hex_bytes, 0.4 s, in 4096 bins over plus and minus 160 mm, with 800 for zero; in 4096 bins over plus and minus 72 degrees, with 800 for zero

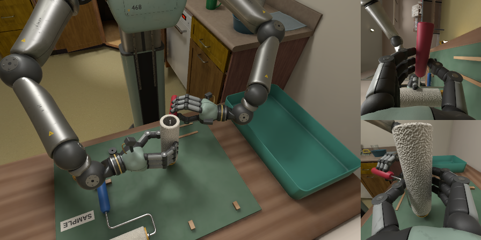R -18 540 396, 87 2 49, 49 -1 -87, 49, tips 0 -38 144, 23 28 146, 0 28 146, -23 28 146. L 2 551 547, -99 5 9, 5 100 -1, 21, tips 0 22 144, 23 -17 146, 0 -17 146, -23 -17 146. Base. Camera 677, 2 74 67, 100 -3 0

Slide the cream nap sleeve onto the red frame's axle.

7807FE7FE800800800BB7800800800800800800800800800800800800800800800800800800F36800800800800800800800800800800800800800800800
